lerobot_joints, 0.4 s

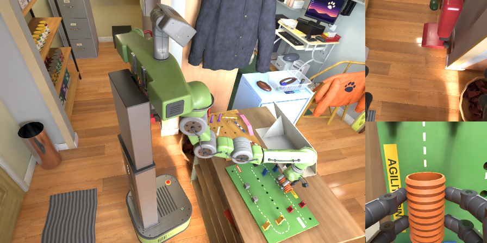R joints 32 24 45 28 140 119 -63, 544 -482 72, -1 0 -100, -99 15 1, 38, tips 18 -27 146, 18 27 146, -18 27 146, -18 -27 146. L joints 84 -16 88 65 130 138 -145, 139 678 314, 8 49 -87, 99 -17 0, 126, tips 18 74 147, 18 -74 147, -18 -74 147, -18 74 147. Torso joints 743. Base. Camera -280 -704 1093, 38 61 -70, 88 -47 6
{"right_j1.pos": 31.6, "right_j2.pos": 23.6, "right_j3.pos": 44.8, "right_j4.pos": 27.6, "right_j5.pos": 139.7, "right_j6.pos": 118.8, "right_j7.pos": -63.2, "right_grip.pos": 30, "right_thumb_x.pos": 18.4, "right_thumb_y.pos": -26.8, "right_thumb_z.pos": 146.1, "right_index_x.pos": 18.4, "right_index_y.pos": 27.0, "right_index_z.pos": 146.2, "right_middle_x.pos": -18.4, "right_middle_y.pos": 26.9, "right_middle_z.pos": 145.8, "right_ring_x.pos": -18.4, "right_ring_y.pos": -26.9, "right_ring_z.pos": 146.2, "left_j1.pos": 84.4, "left_j2.pos": -15.6, "left_j3.pos": 88.5, "left_j4.pos": 64.5, "left_j5.pos": 130.1, "left_j6.pos": 137.5, "left_j7.pos": -145.2, "left_grip.pos": 100, "left_thumb_x.pos": 18.4, "left_thumb_y.pos": 74.0, "left_thumb_z.pos": 146.6, "left_index_x.pos": 18.4, "left_index_y.pos": -74.1, "left_index_z.pos": 146.5, "left_middle_x.pos": -18.4, "left_middle_y.pos": -74.1, "left_middle_z.pos": 146.5, "left_ring_x.pos": -18.4, "left_ring_y.pos": 74.1, "left_ring_z.pos": 146.5, "t1.pos": 743.4, "forward.pos": 0.0, "left.pos": 0.0, "turn_left.pos": 0.0}

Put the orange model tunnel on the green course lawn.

{"right_j1.pos": 31.6, "right_j2.pos": 23.1, "right_j3.pos": 43.6, "right_j4.pos": 28.5, "right_j5.pos": 141.0, "right_j6.pos": 116.7, "right_j7.pos": -62.5, "right_grip.pos": 18, "right_thumb_x.pos": 18.4, "right_thumb_y.pos": -6.6, "right_thumb_z.pos": 139.4, "right_index_x.pos": 18.4, "right_index_y.pos": -1.9, "right_index_z.pos": 135.7, "right_middle_x.pos": -18.4, "right_middle_y.pos": -1.9, "right_middle_z.pos": 135.4, "right_ring_x.pos": -18.4, "right_ring_y.pos": 2.4, "right_ring_z.pos": 135.5, "left_j1.pos": 84.4, "left_j2.pos": -15.6, "left_j3.pos": 88.5, "left_j4.pos": 64.5, "left_j5.pos": 130.1, "left_j6.pos": 137.5, "left_j7.pos": -145.2, "left_grip.pos": 100, "left_thumb_x.pos": 18.4, "left_thumb_y.pos": 74.0, "left_thumb_z.pos": 146.6, "left_index_x.pos": 18.4, "left_index_y.pos": -74.1, "left_index_z.pos": 146.5, "left_middle_x.pos": -18.4, "left_middle_y.pos": -74.1, "left_middle_z.pos": 146.5, "left_ring_x.pos": -18.4, "left_ring_y.pos": 74.1, "left_ring_z.pos": 146.5, "t1.pos": 743.4, "forward.pos": 0.0, "left.pos": 0.0, "turn_left.pos": 0.0}
